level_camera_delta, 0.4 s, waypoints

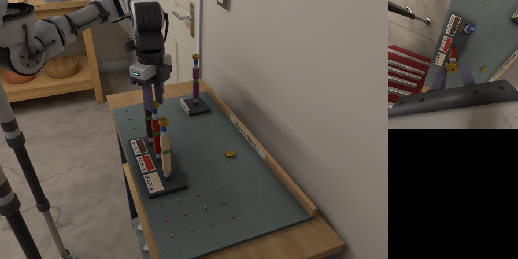R -106 456 758, 0 100 0, 53 0 85, 32. Base. Camera 685, 0 58 81, 100 0 0

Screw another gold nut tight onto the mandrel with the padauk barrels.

R500500500500397500500
